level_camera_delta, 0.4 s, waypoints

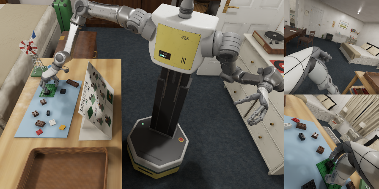R -553 992 985, -7 100 0, -84 -6 -54, 49, tips 13 18 134, 26 83 136, 7 83 135, -11 44 71. L 523 706 602, -78 59 -20, -20 6 98, 104, tips 9 10 133, 25 -112 135, 6 -113 135, -11 -113 131. Camera 1066, 5 72 69, 100 -7 0

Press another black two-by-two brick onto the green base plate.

R532498510503445497501t500500500i500500500m500500500r500500500 L500500500500500500500t500500500
